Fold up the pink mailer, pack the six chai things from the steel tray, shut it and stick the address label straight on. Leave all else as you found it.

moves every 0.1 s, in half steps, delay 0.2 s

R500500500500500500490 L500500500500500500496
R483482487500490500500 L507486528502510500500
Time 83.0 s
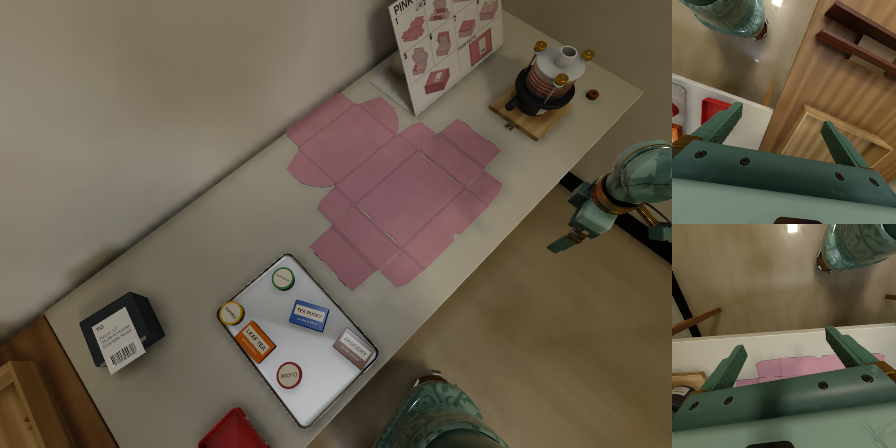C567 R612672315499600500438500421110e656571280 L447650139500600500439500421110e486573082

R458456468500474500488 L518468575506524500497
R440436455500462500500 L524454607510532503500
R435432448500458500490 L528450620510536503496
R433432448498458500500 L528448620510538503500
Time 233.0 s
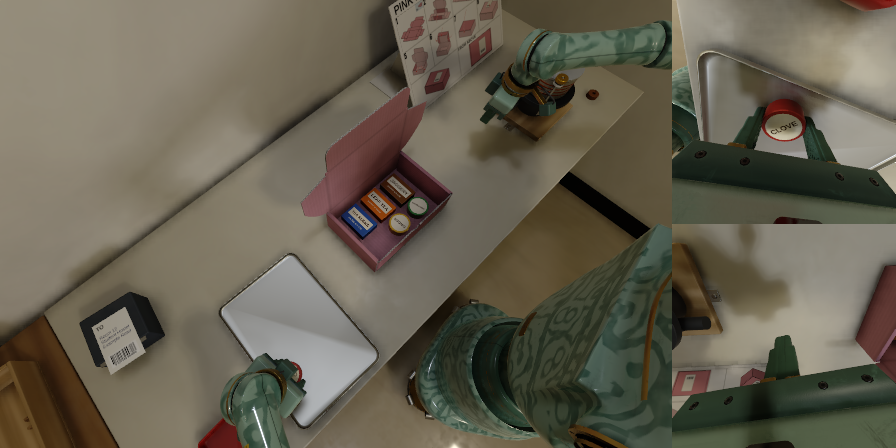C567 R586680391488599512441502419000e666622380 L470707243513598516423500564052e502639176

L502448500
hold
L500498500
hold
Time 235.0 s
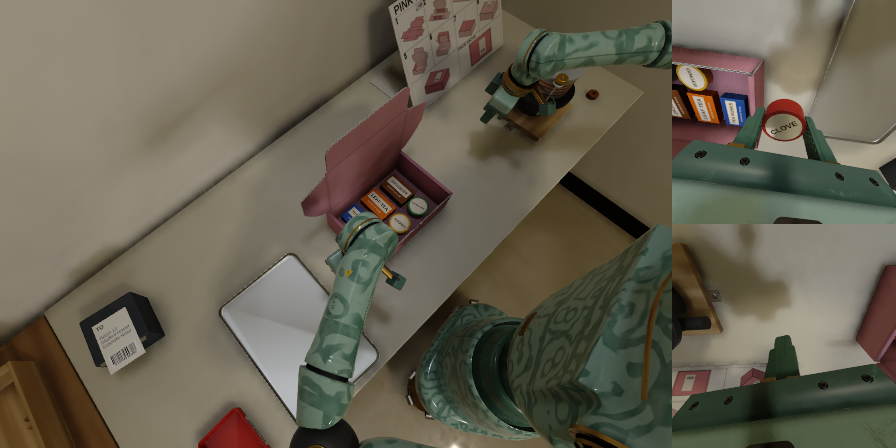C567 R586680391488599512441502419000e666622380 L503684303487598515423500436052e493633224

L563554557
L538586532
L513598511
L500580498
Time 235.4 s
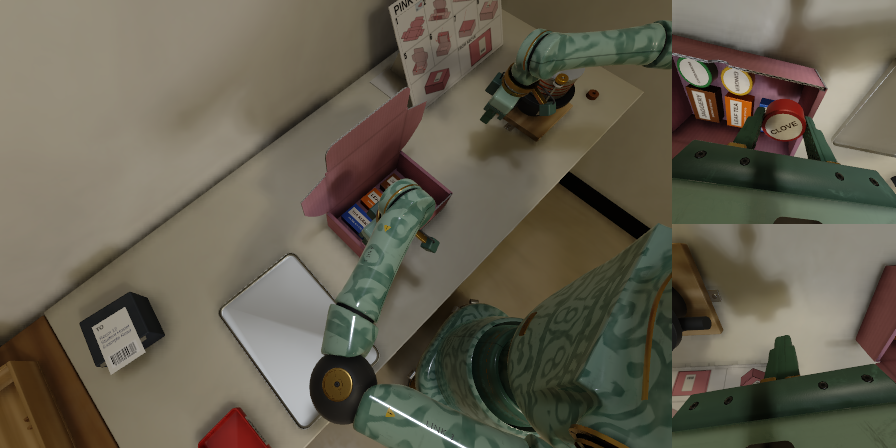C567 R587680391488599512441502419000e666622380 L518690318485598515427499432052e500635243

L498548496
L500530496
L500526498
L498516498
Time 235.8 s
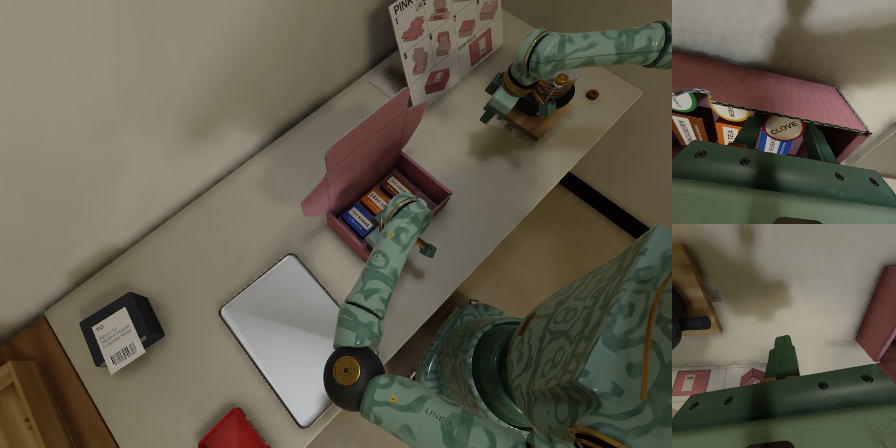C567 R586680391488599512441502419000e666622380 L520706319486598515426500432052e503645244

L500504498500498500510
L500500498500498500508
hold
hold
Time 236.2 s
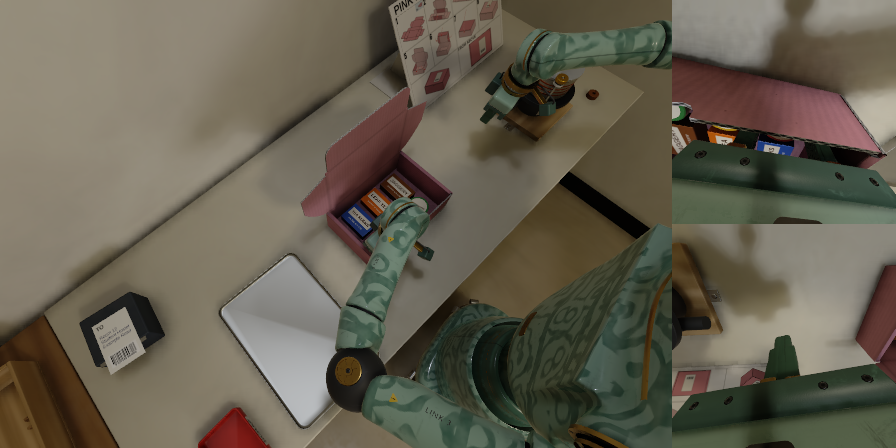C567 R587680391488599512441502419000e666622380 L520710319486598515427500432054e504647243

hold
hold
R500494498 L502494500
R500482498e502494496 L502480500e506488498
R502464498e502484494 L500464500e510470495
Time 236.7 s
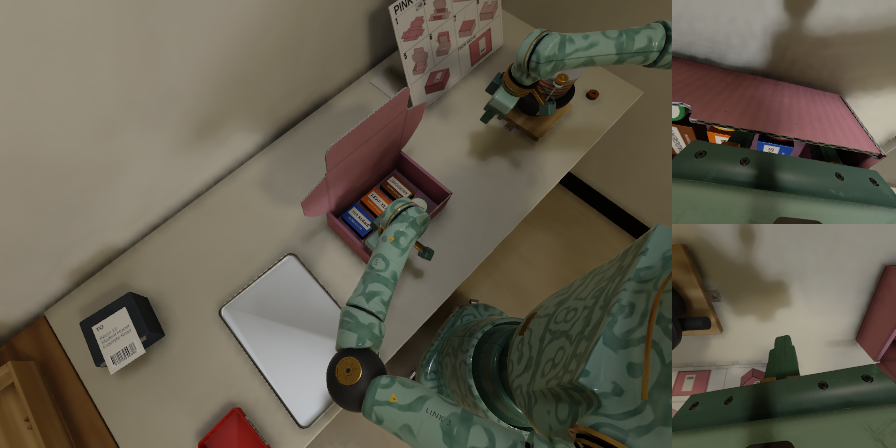C567 R587680391488599512441502419000e666622380 L520710319486598515427500432060e504647243

R502450498e502472492 L500448498e512454495
R502442498e502466492 L502442498e510450495
R500448500e500466494 L500448500e512454497
R500458500e500468494 L500458500e512458497
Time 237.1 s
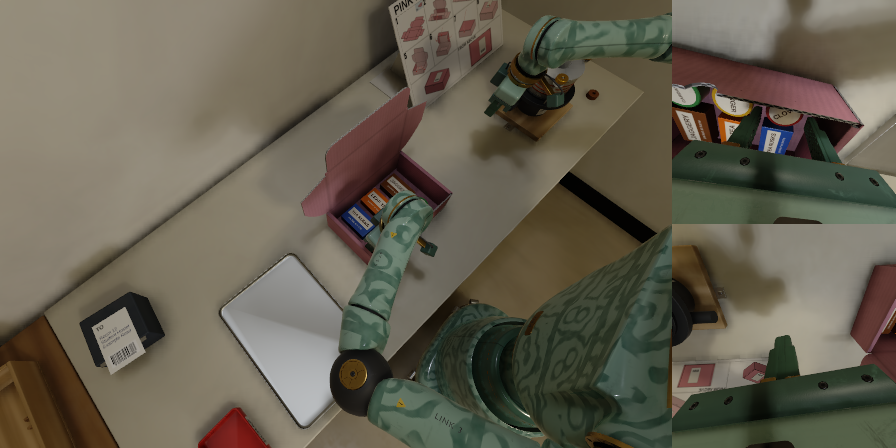C567 R587672390487598512441502419000e666619379 L520701319486598515427500432060e505641243

R500462500e500468494 L502462500e512460495
R500460500e500466494 L500460498e512462495
R500458498e500466494 L500460498e512462495
R500460498e500468494 L500460500e512462497
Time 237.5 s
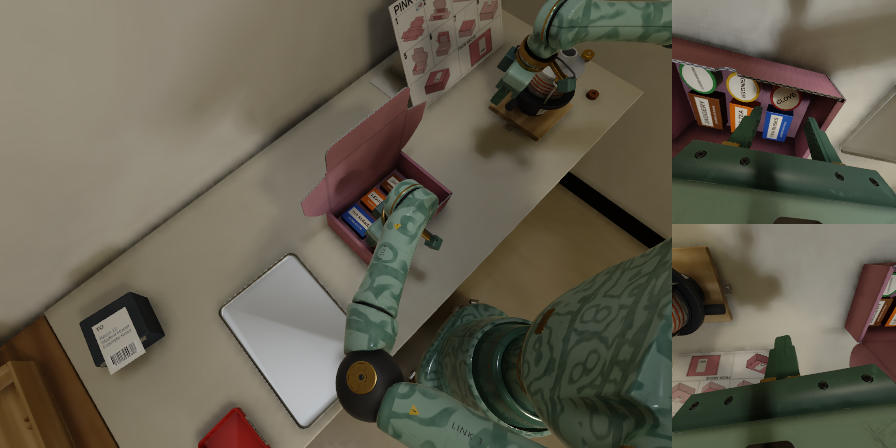C567 R587663391487599512441502419000e666612378 L520692319486598515427500432060e508632242

R500468500e500470494 L500468500e514468497
R500482500e498478494 L502480498e516478497
Re500494496 L502494498
hold
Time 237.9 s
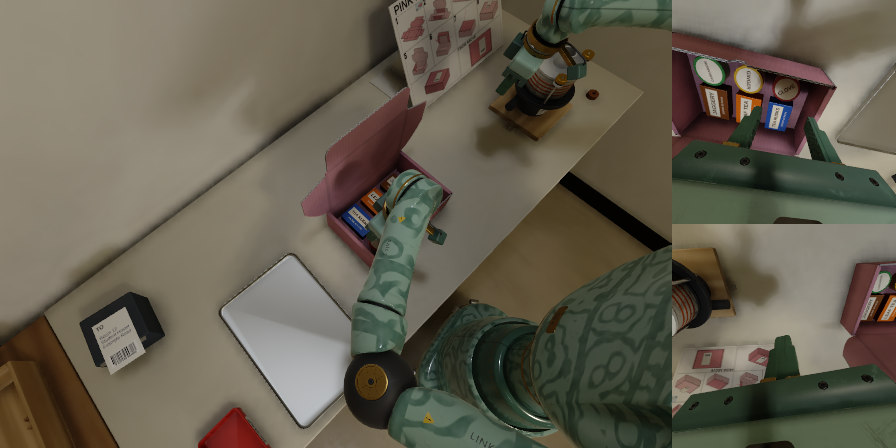C567 R587655391487599512441502419000e666605377 L520685319486598515427500432060e511624241

hold
hold
L500496500
B501501497
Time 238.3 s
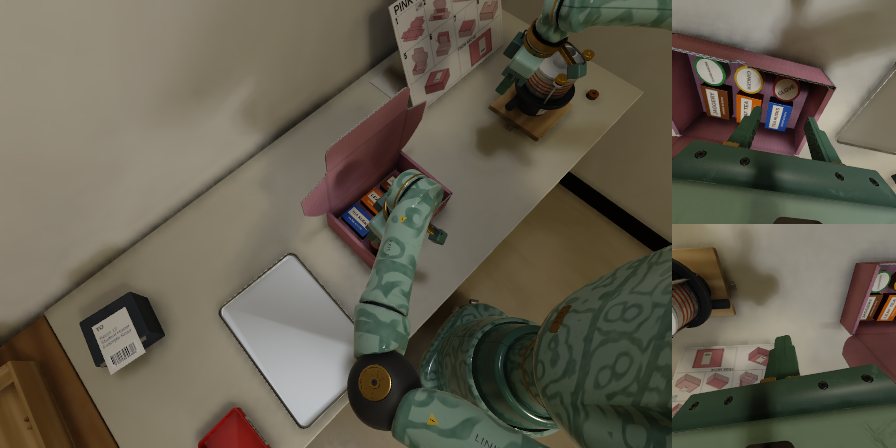C567 R586655391488599512441502419000e665604376 L520685319486598515427500432060e512623241

B506504487
B512508473
B516511463
B518512460
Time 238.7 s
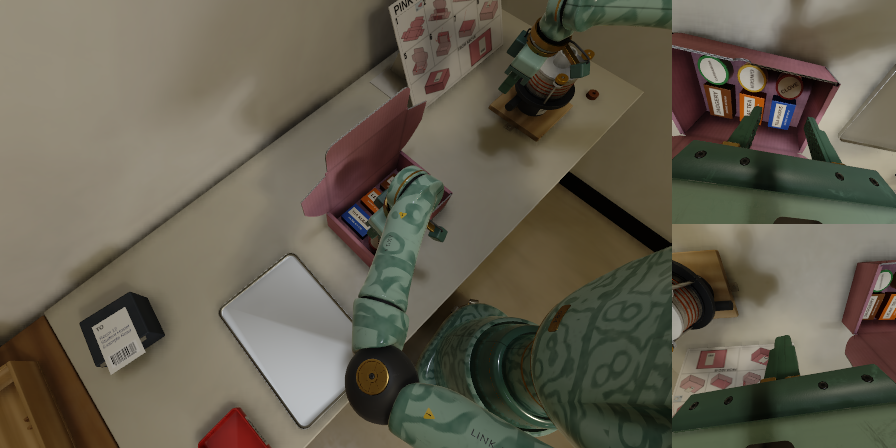C567 R589655392488598512439502421000e666604376 L520684322486598516425500434060e511623243

B516511464
B510507476
hold
hold
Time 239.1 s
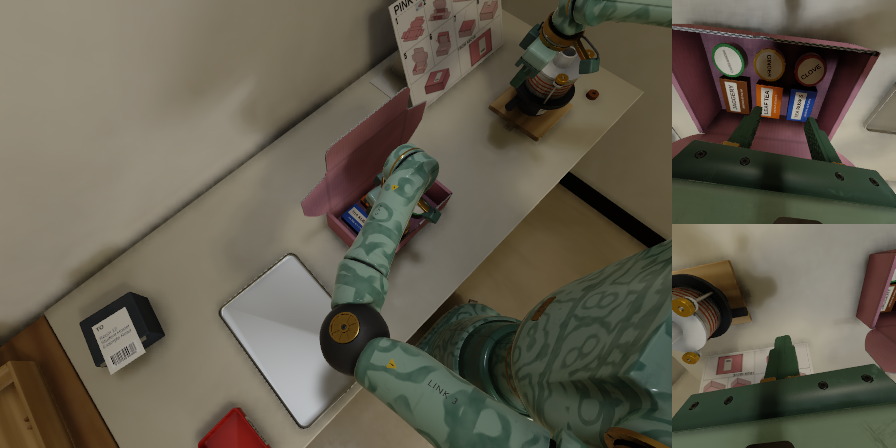C567 R596655396489599513431502428000e672604371 L521685333488598517419500442060e503623256

hold
hold
R472510497513494519513 L459486476519504511500
R446520491528488540526 L421472450539508522500
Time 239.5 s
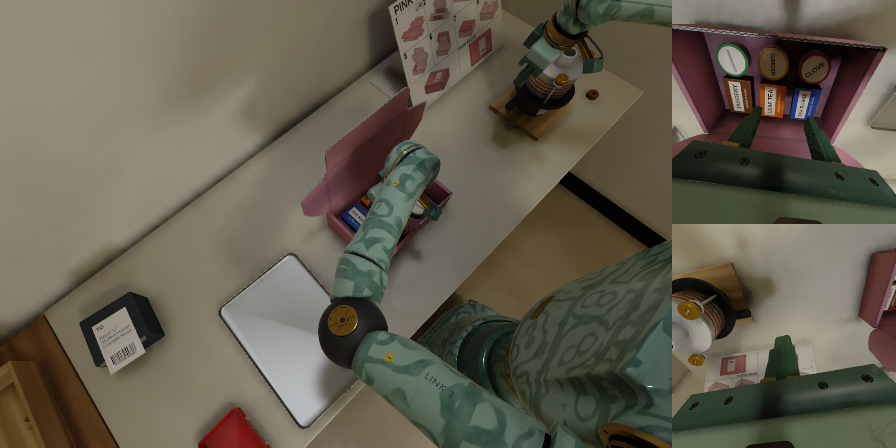C567 R597655396489599513430502428000e673604370 L521685334488598517418500442060e502623258

R435520485535486550500 L401464435549508529500
R433516482537484550512 L399462435549508529500
R433516486535484550500 L401462437549510529500
R435516487535484552513 L405460437549510529500
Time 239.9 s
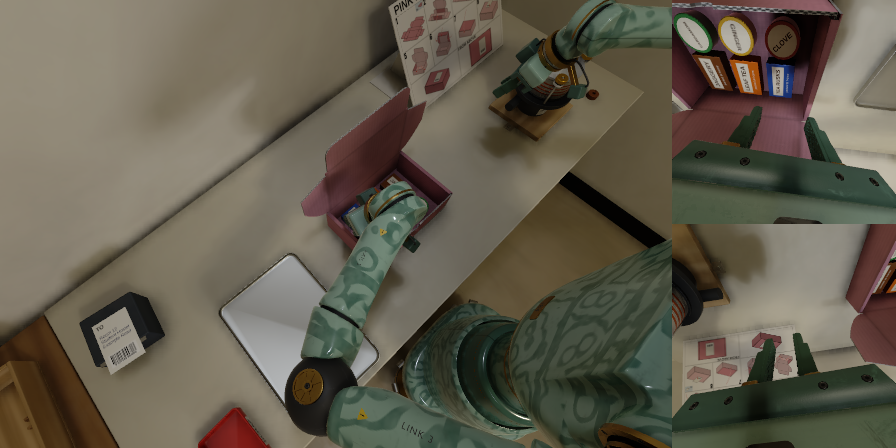C567 R586659394463588529436499423038e677608368 L505679325475587542416502447060e492624239

R433514484535484552500 L403458435551508529500
R433510482535484550509 L403458439551508529500
R424510496532484546500 L402460457547510526500e511484396
R413510513526486537500 L401464481539508524500
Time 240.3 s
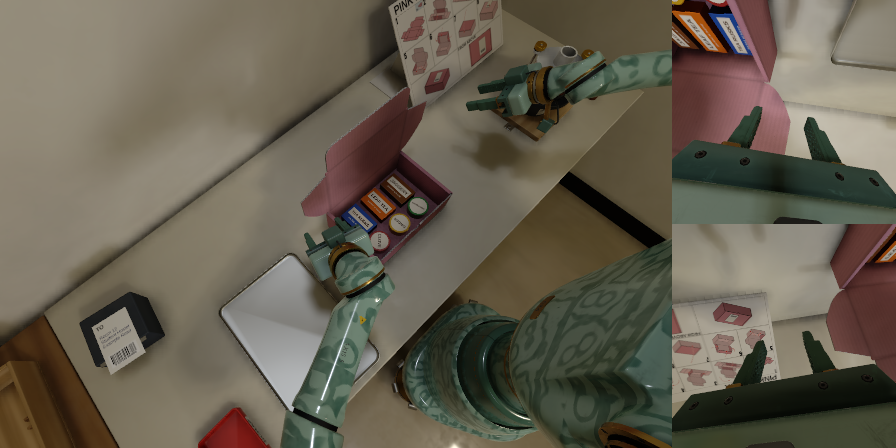C567 R572662392433561543445498416060e681615365 L485671312464561570412502452060e488624208

R410506537515492523500 L412478529523506515500
R419502548 L429492564510502507500
R450498535e449504511 L459496556504500502500
hold
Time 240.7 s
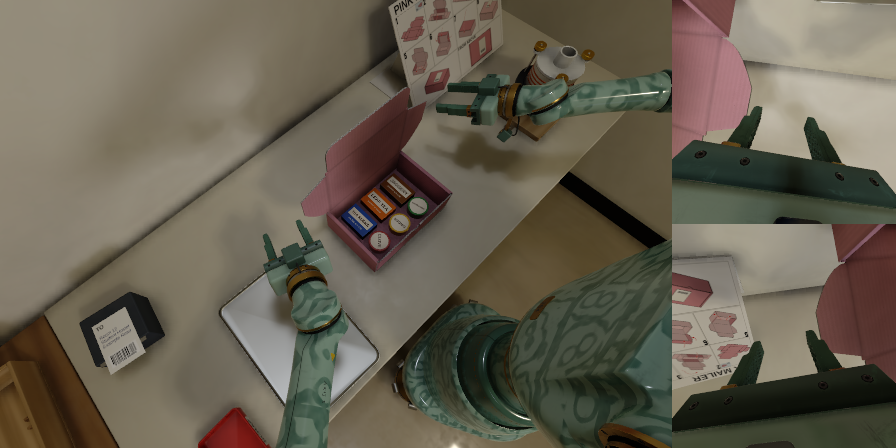C567 R555664396419538544452500412060e672629363 L466665312461538584409500458060e489623196

L500496500
hold
hold
hold
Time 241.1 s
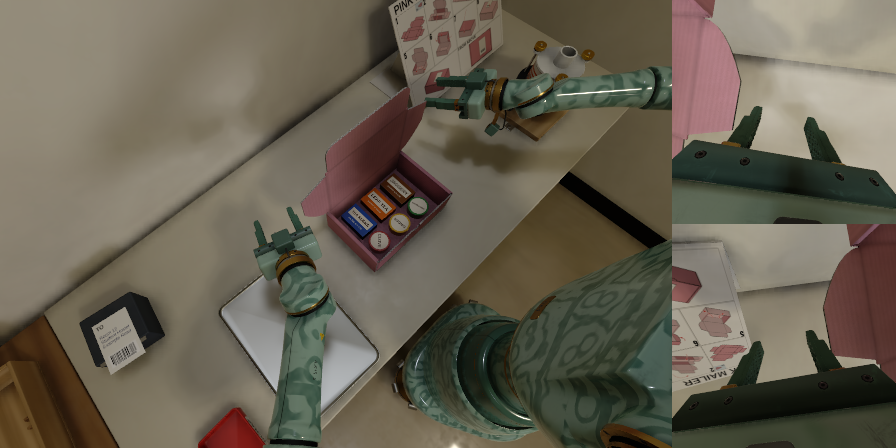C567 R551664399419538544452500412060e666630364 L463665317461537584410500457060e489624202

hold
R500498498
hold
hold
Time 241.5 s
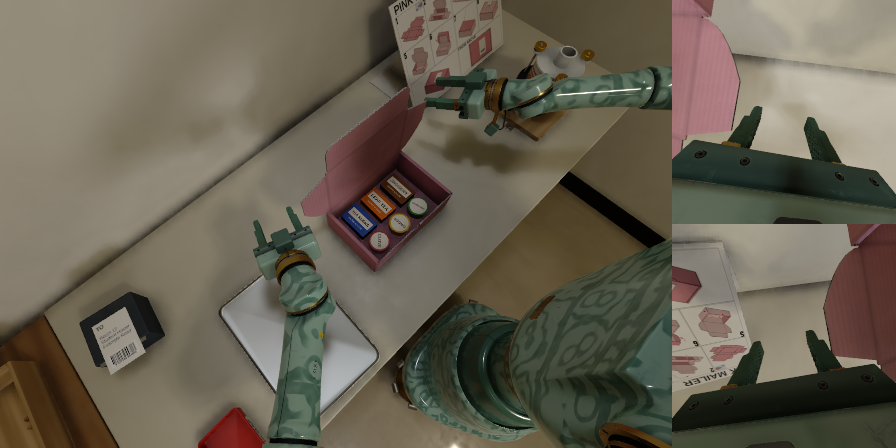C567 R551664399419538544452500412060e666630364 L463665317460537584410500457060e489624202

hold
hold
R492498496 L508498508
R484498491 L513500517
R485500485 L517500519
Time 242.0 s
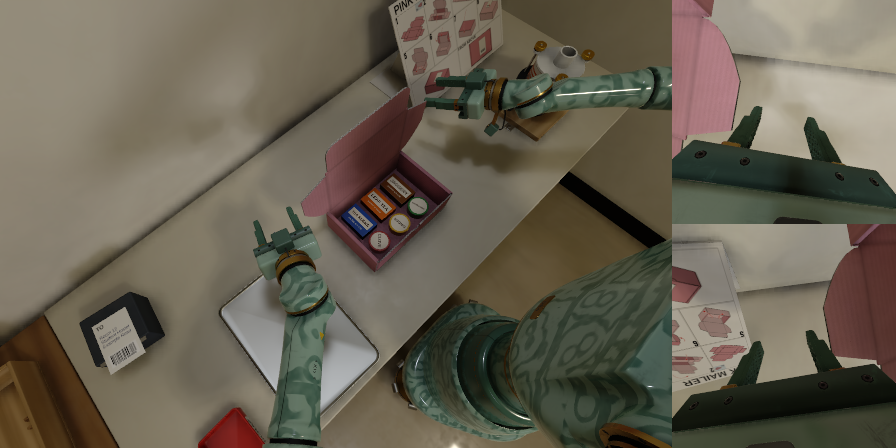C567 R551664399419538544452500412060e666630364 L463665318460537584410500457060e489624202

R493498482 L519500513
R499498478 L524498503
R505498478 L524498495
R509500476 L523498489e499496490
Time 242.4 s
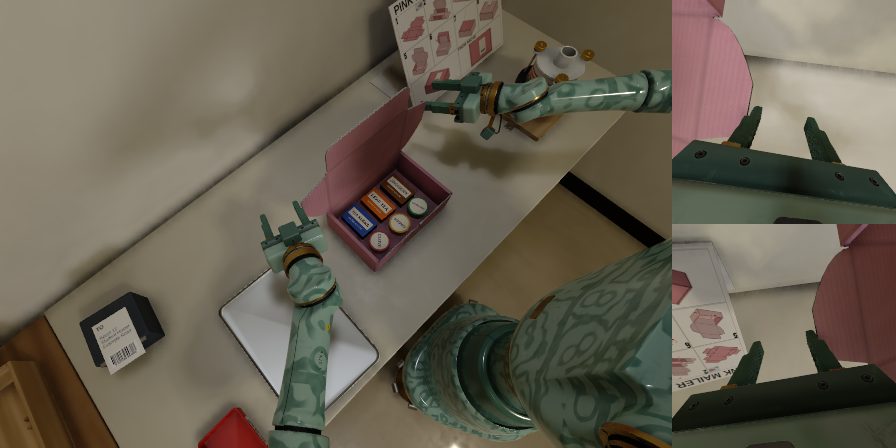C567 R548664396419538544452500412060e664631364 L466665321460537584410500457060e489626205

R511500473500500500500 L527498487
R516502457 L543500482500502500500
R517502441 L559502479
R508502430 L573502488
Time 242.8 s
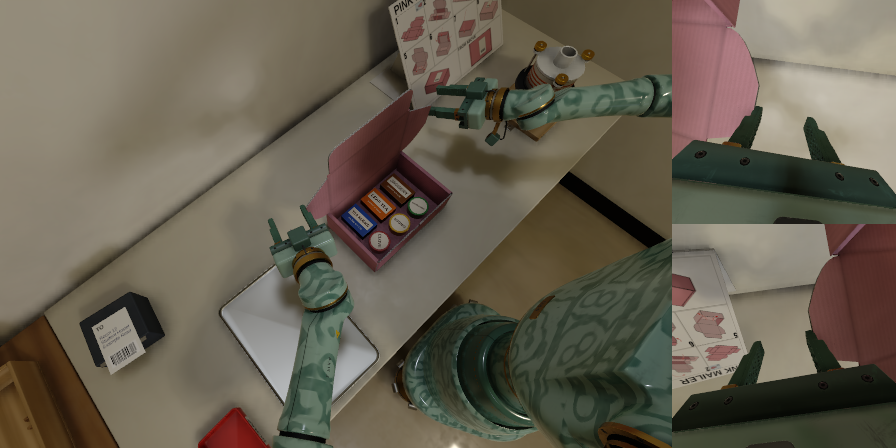C567 R551664392419538545451501413059e666632363 L471665318460537584410500457059e489626203

R493502434500496500508e496516492 L570502504500504500508
R478502453500480500500e492492508 L547502520500520500500
R469502474500462500510 L526500529500538500510
R470500494498450498500 L508498530498550500500
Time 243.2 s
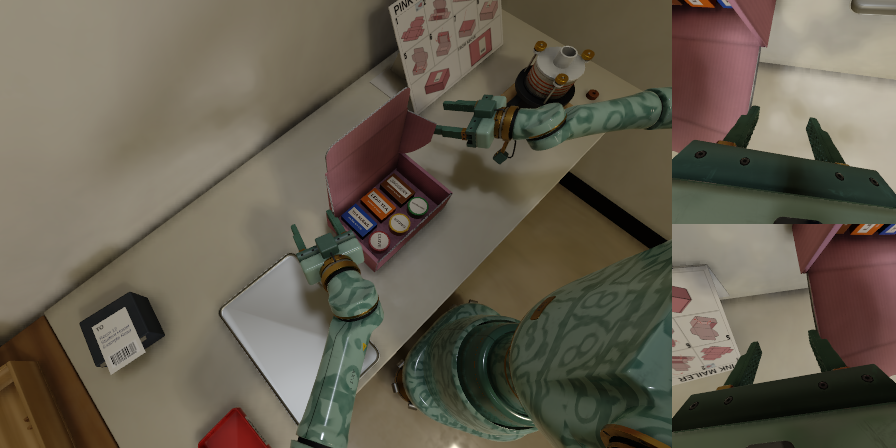C567 R552664379418537543453500411067e669635360 L484665316462537585409500460067e491629200

R474500503498444498508 L501498526498556500508
R474498507500446500500 L495498526500556500500
R474496507500448502507 L497496528500552500507
R472496505500448502500 L500498530500552500500
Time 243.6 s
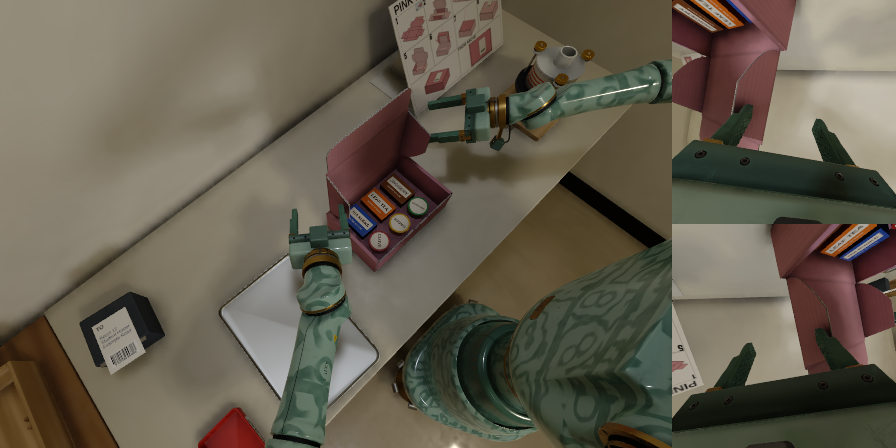C567 R546664377408538511488500401084e666625367 L485665322495538593400500494084e487621203

R470494502500444500505e401422523 L504498532500556500505e492468580
R468498496500442498500e394456506 L508500532498558500500
R466500490500442496500 L514500533498558500500
R465502480500444498500 L522500533498556500500
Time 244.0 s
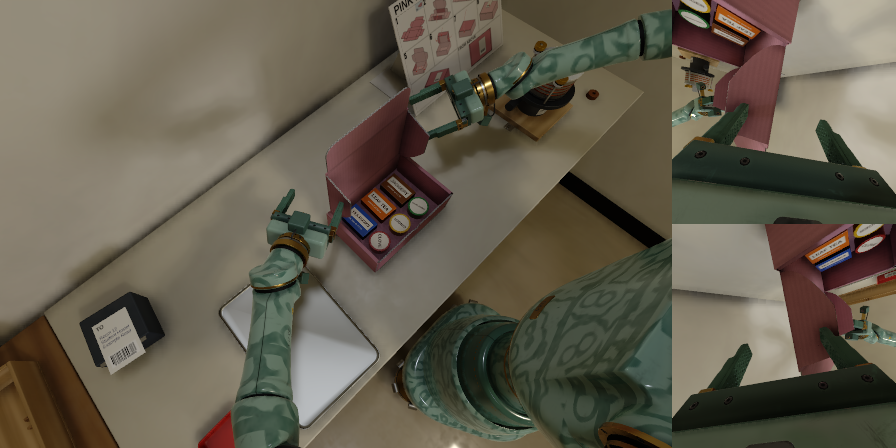C567 R539664378410537475527501404096e650606374 L485665328531537588406499533095e484611216

R466502470500446498471 L532500532500552500472
R470502458498462498500 L541500526500536500500
R474502453498480498460 L549500523500520500460
R476504453500494500461 L547500520498506500460
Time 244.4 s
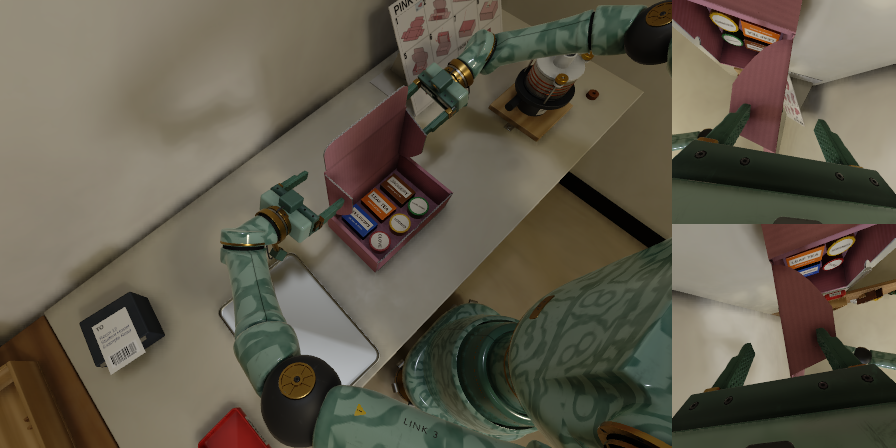C567 R533663375427537443562501421072e627606371 L489665335562537569426499567074e488612238

R476502461500498500460 L541500522500500498460
R475500477500500500472 L527500523502500498490
R475500487502500502500 L517502525502500500489
R482500497 L507502516502500502500
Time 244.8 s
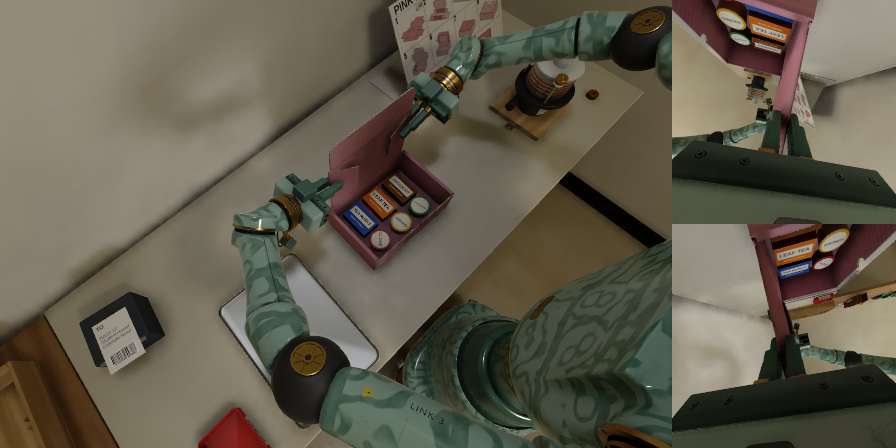C567 R529664367431538438567500425007e621607369 L496665339565537566429499570011e490612244

R490500497
R499502490504504504500 L508502502506496504500
R505502484509506511500 L512502497513494511500
R509502478513506515500 L516502493517492515500
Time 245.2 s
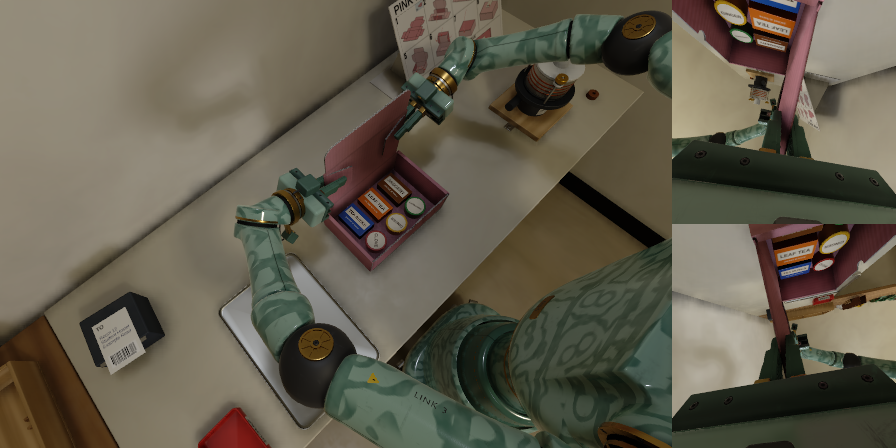C567 R526664367431538438568503426007e618608368 L498665340567537564432498573009e492613248

R509502478513506515500 L516502493519492515500
R509504478513504517500 L516504493519492515500
R509504478513504517500 L516504493519492515500
R511504479513504517500 L518504493519490515500
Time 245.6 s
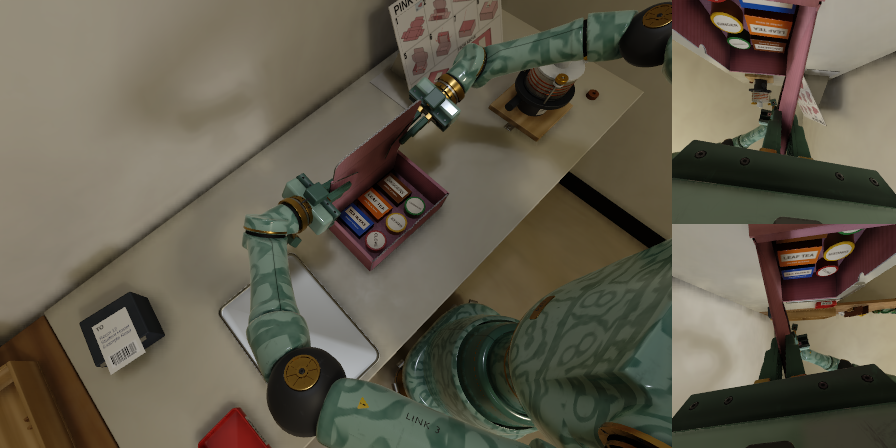C567 R529664364427538443566518427007e625606371 L500665337564537567433484572009e489613241

R511506479513504517500 L516506493519490515500
R509506478513504519500 L516506493521492515500
R509506476511504519533 L516506493521492515500
R507504480505504512500 L512504497516492509500
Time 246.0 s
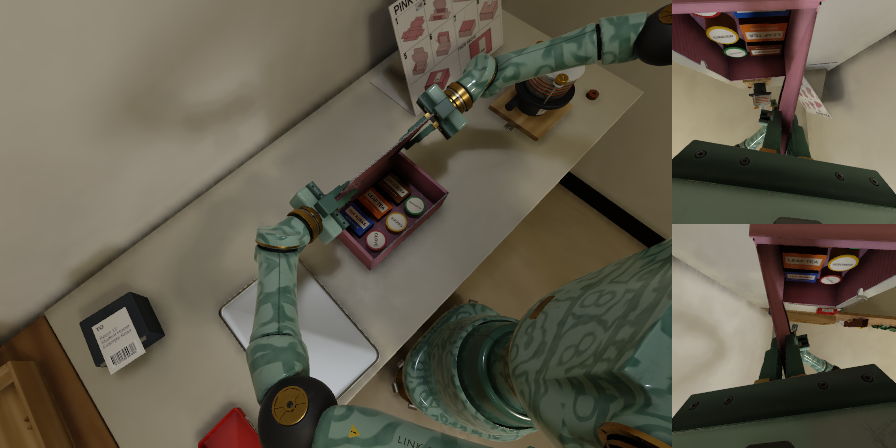C567 R532665361423536448563534431007e633607372 L503667334559536572436467569009e487614233

R505504486502502508540 L508500500
R508504494498502502538
R511506491498502500540
R515506489498502500532
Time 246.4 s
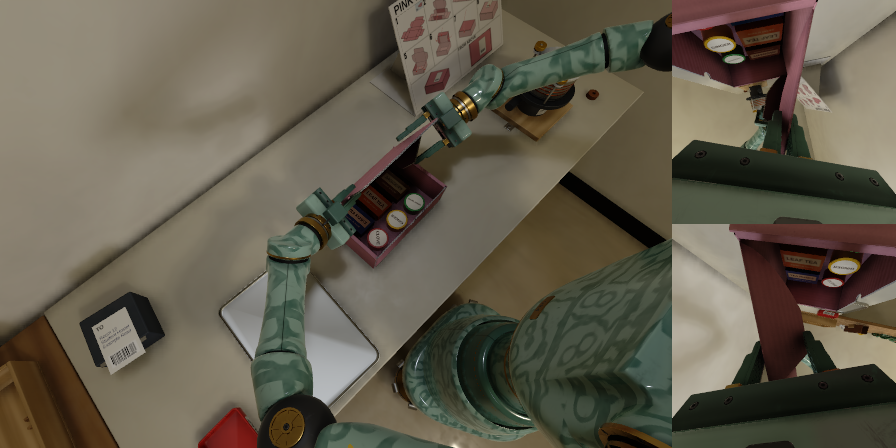C567 R533667358420533450560543432067e638611373 L505668334555534576436458564008e486617228

R523510489
R538508506
R556506531500500500495e538490504
R571502556
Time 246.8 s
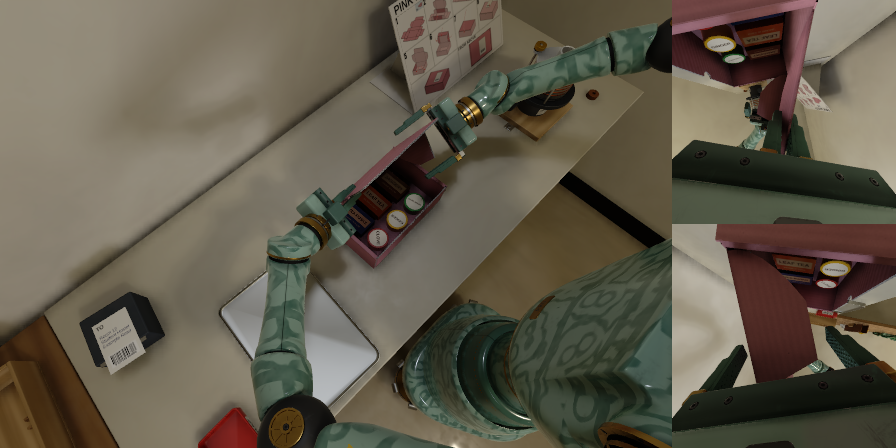C567 R537668356420533451559542431110e641612373 L505668334555534576436458564008e486617228

R578498570500498500494
R555480563489502487500
R514454545470508468494
R482436531458510456500
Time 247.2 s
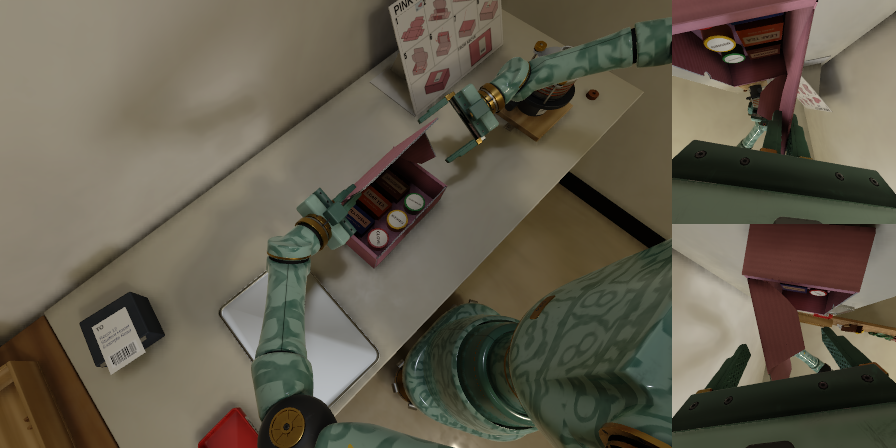C567 R552669369420533450560541431100e650610373 L505668334555533577436458564008e487617228

R477430527456510452495
R479428527457510450500e454450500
R479430527457510450496e452466495
R469438510460510456500e446474493
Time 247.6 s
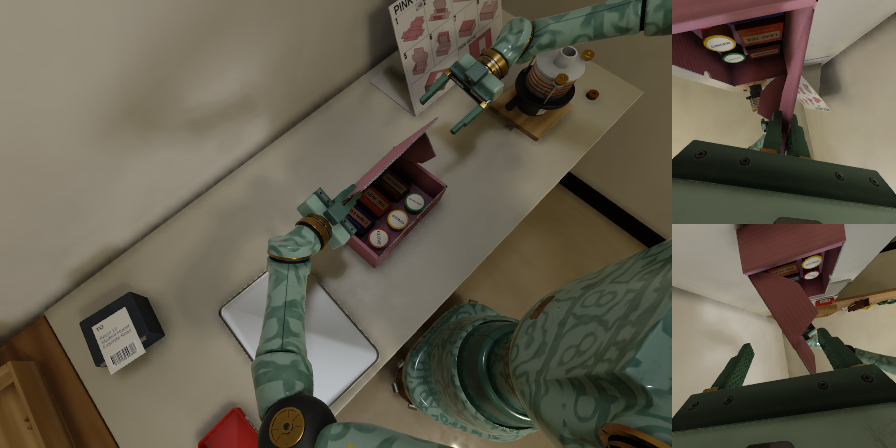C567 R549656376428542445560500420089e645598375 L505668334555533577436458564008e487617228

R452444489466508462500e439480489
R436464459477506475500e443490489
R425484436491502489500
R422498422
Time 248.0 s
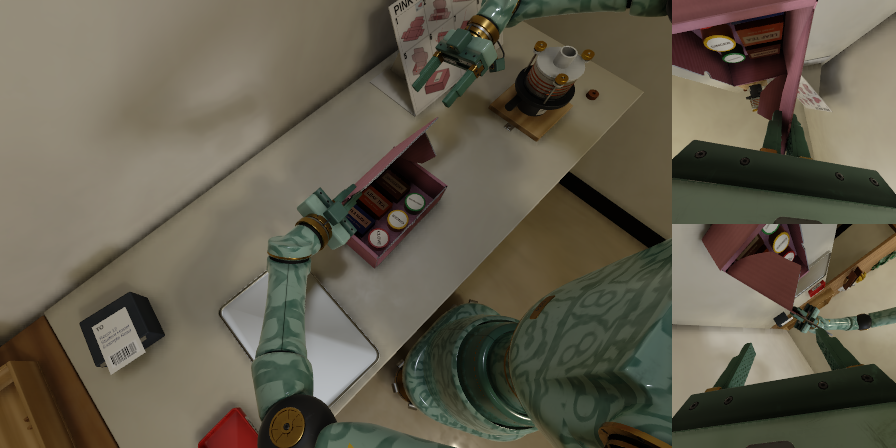C567 R542644376438547437549461422085e634592374 L505668334555533577436458564008e487617228

R424502422
R447502443
R475500473
hold
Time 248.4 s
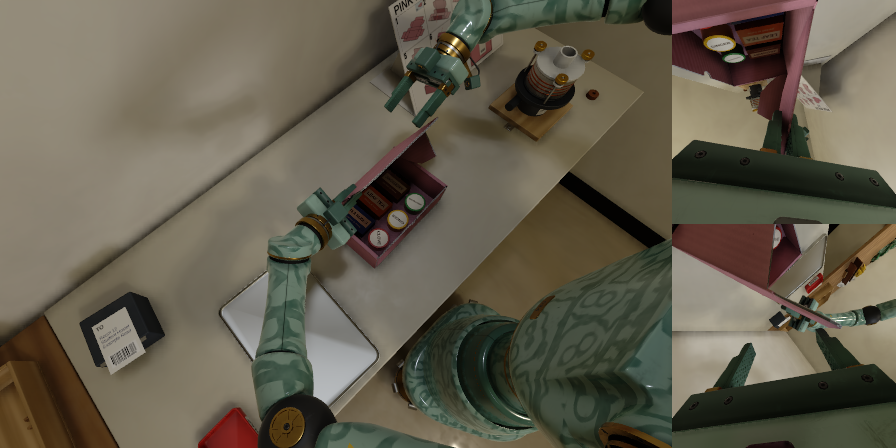C567 R526643361439547436548458423085e623591371 L505668334555533577436458564008e487617228

hold
hold
hold
hold
R513514489500496500500
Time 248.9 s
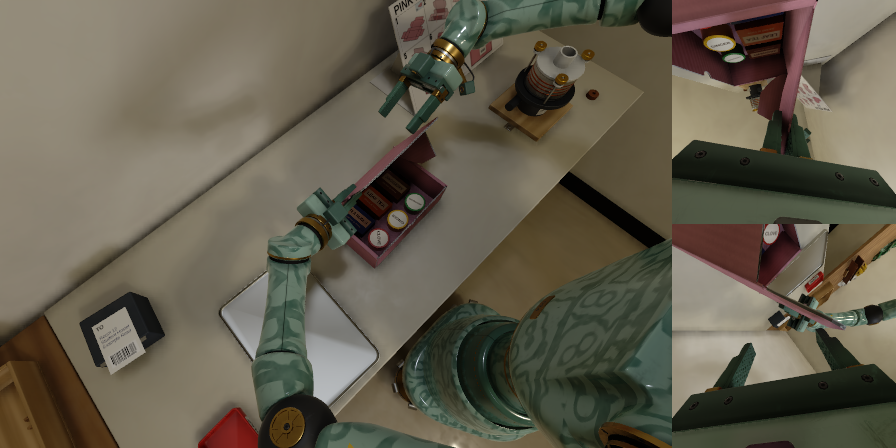C567 R524643359438547437548458423085e621591370 L505668334555533577436458564008e487617228

R523528477500490500500
R530536472
R530538472
R527542473
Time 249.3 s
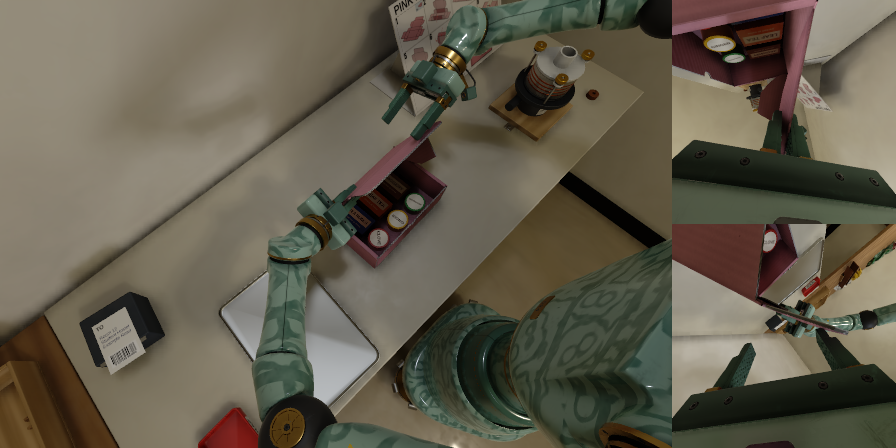C567 R527646356441546434551458425085e622593370 L506668333555533577436458564008e487617228

R523546477
R513550487
R502556498504498500500
R492556508
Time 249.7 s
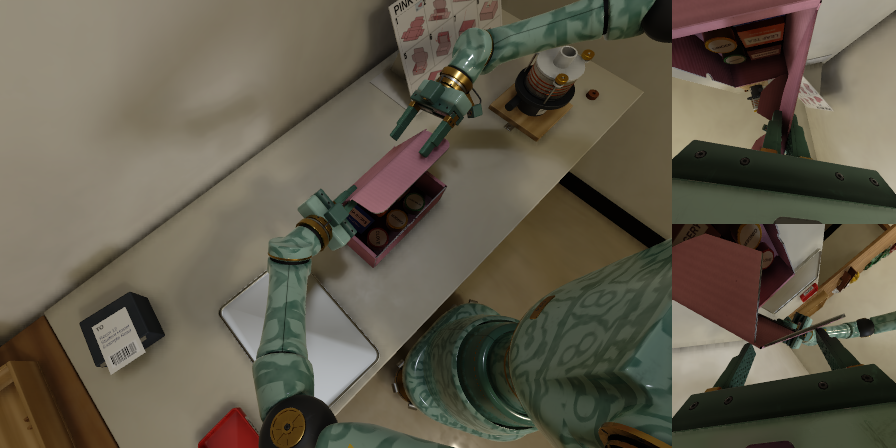C567 R532654352441546434551457425085e627596372 L506668333556533576437457564008e487618228

R487548513504500500491 L498496502500496498532
R492530508 L500496502502492498500
R500512500 L506500500502490500540
L510504495500492500538
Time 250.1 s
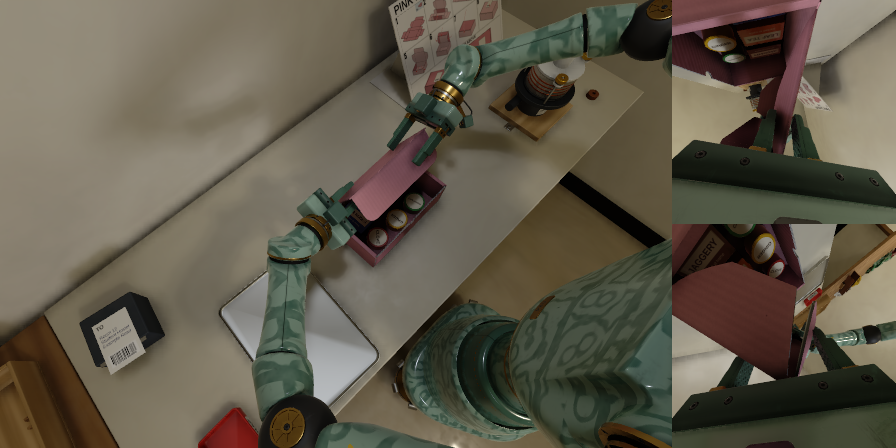C567 R530664353441546434551458425077e623603370 L505667334555533577436458564037e487618228

L509506490500496500540
L509510482500500500532
L507510474500500500500
L486508457
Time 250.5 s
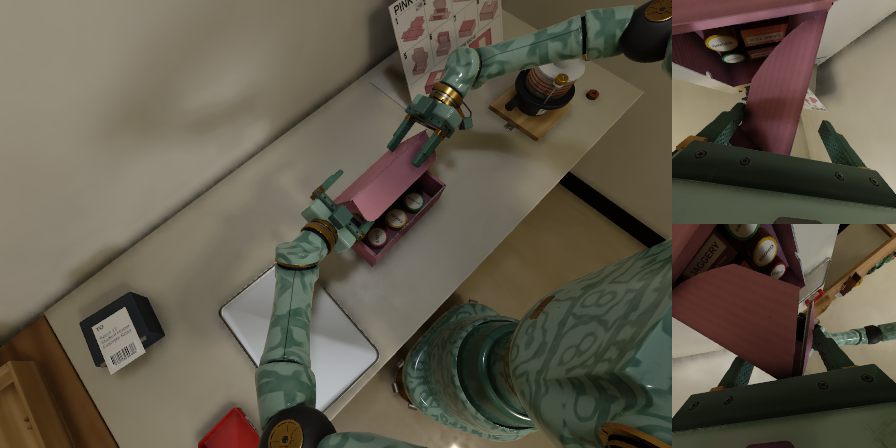C567 R530664353441546434552459425077e623604370 L507668333551532580433457560110e487619225

R500502498502500500500 L461504440500500500495
R509510490510500509500 L438502427
R515518483519500519500 L432502426498500500465
R519524479523500523500 L455500450480498503500
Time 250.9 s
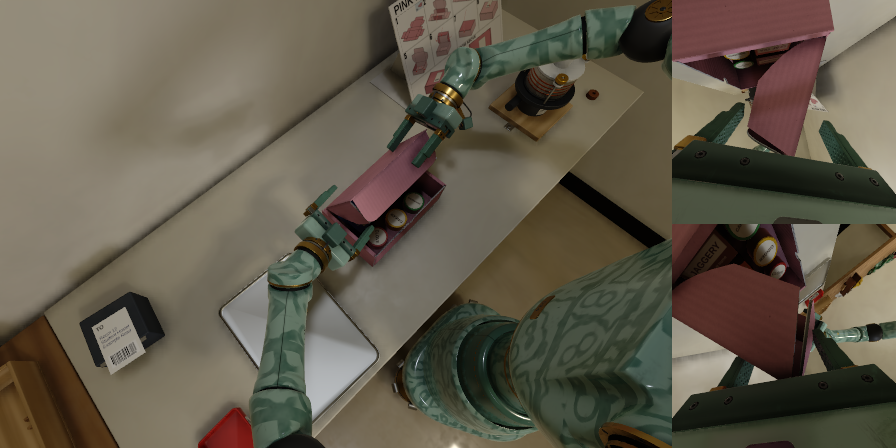C567 R530664353441547434552460425077e623604370 L502670323551533580433457560105e486619217

R521526481525500523500 L487498479462494506460e482428505
R519528483523500523500 L504496498454492508500
R519528485523500523500 L504498498451492509460
R517530485523500521500 L504496494449492509500
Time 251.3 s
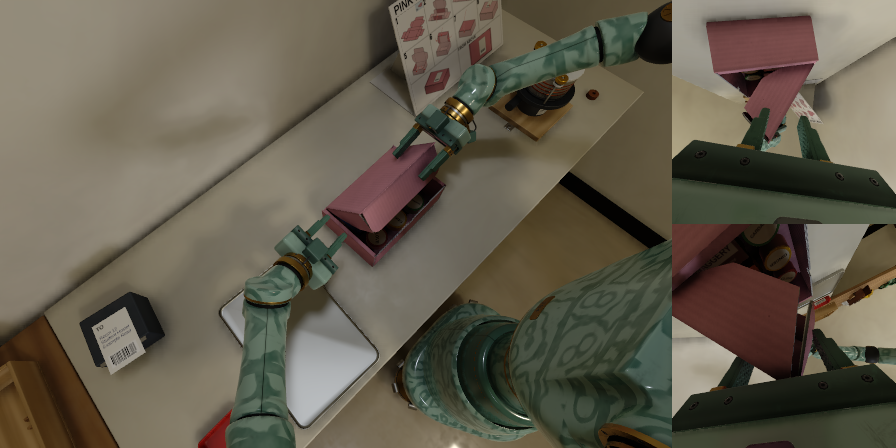C567 R534669349433546442557482420077e632606372 L495670314548547574432467565035e484611211

R517532487525500521500 L502496492453492510500
R515534487525500523500 L500496496470494506500
R513532489521502521497
R510528493513502513500
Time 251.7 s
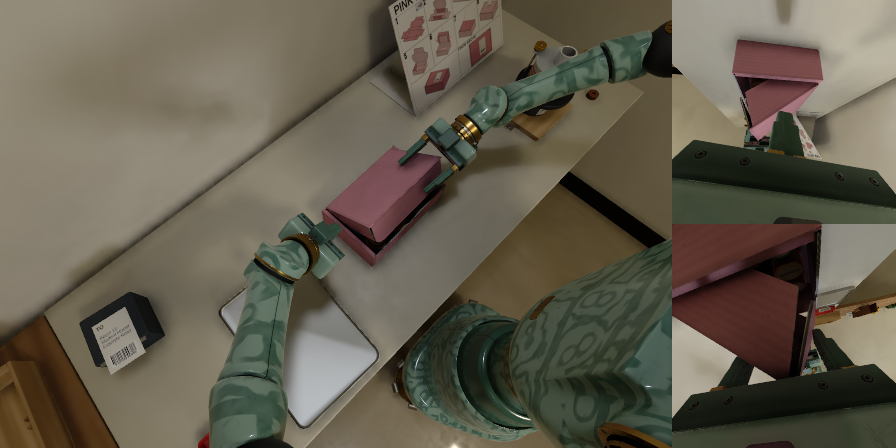C567 R537675346425543449558506419077e640614372 L495669313540572557429485569000e482591221

R510524493506500504497
R508522494502502498500
R508522494500502496513
R508518492500502496500
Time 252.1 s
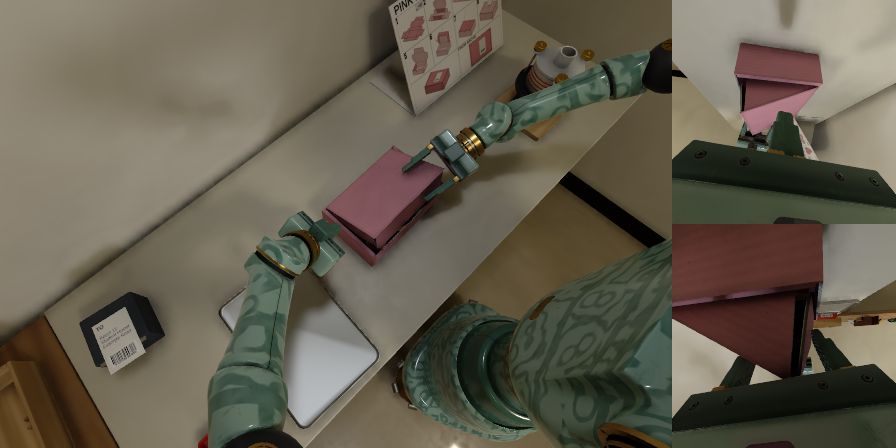C567 R539680344421540453557518420074e645621370 L495669313539573556429486569000e483589223

R509514488500504496513
R511512485500504494500 L500500500
R511508485500502494500
R509514486504506492500
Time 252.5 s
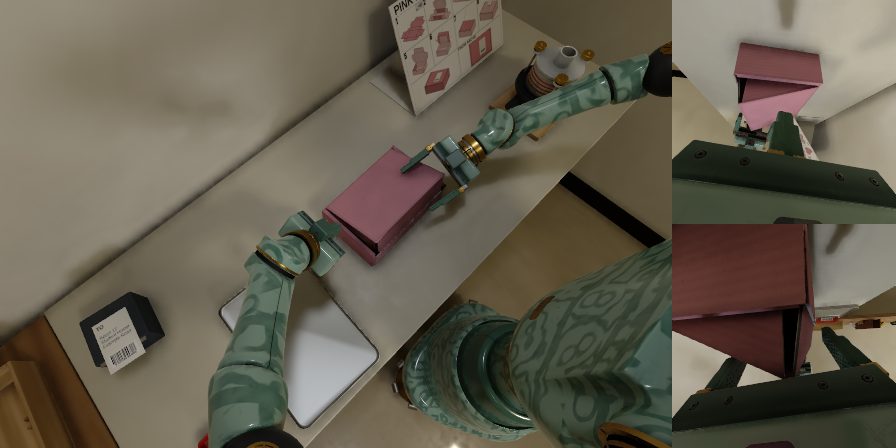C567 R541683342421542455556518419101e646623370 L495670313540573556429486569000e483589223

R505522488507510486500
R501524490507512484500
R498524494507510488500
R500522496504506492500
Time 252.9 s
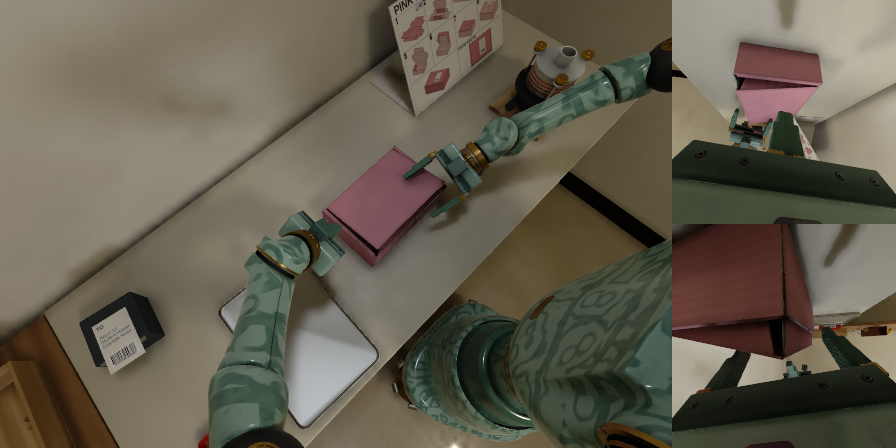C567 R542687340422549461552517417100e645621371 L495669313539573556429486569000e483589223

R502516498
R500514498
R500514498
R502510500
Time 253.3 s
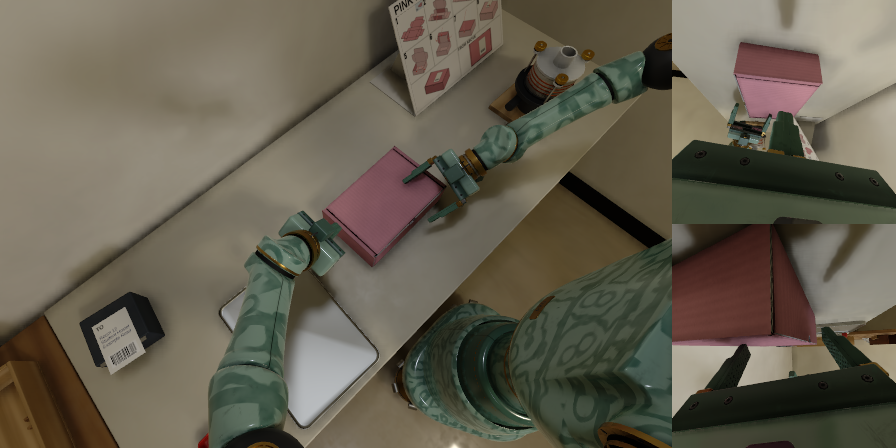C567 R542691339423553465550517415100e642620371 L495669313539573556429486569000e483589223

R502510500
hold
hold
hold
